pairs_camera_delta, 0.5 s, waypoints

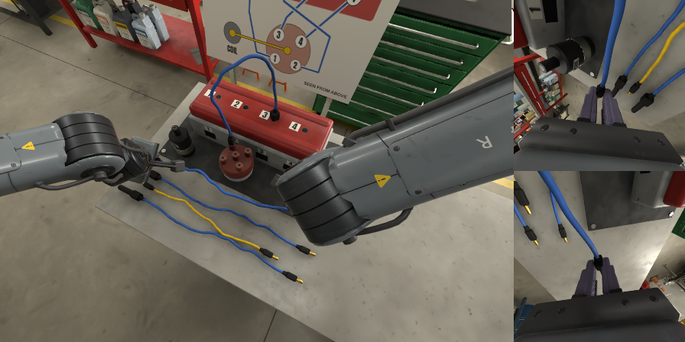R 161 97 492, 38 34 86, 32 -92 23, 15. L -281 -33 605, -19 -9 98, -32 95 2, 14. Base. Head -10 64. Camera 636, 0 -44 -90

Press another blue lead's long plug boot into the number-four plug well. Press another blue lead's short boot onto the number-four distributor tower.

R: position x=+14 y=-85 z=-25 rotation rx=+13.1 ry=-17.8 rz=+4.6 grip=-15 | L: position x=+12 y=+5 z=-51 rotation rx=+8.7 ry=+25.5 rz=-19.5 grip=-14 | base forward=+0 left=+0 turn_left=+0.0 | head pan=-0.1 tilt=+0.0
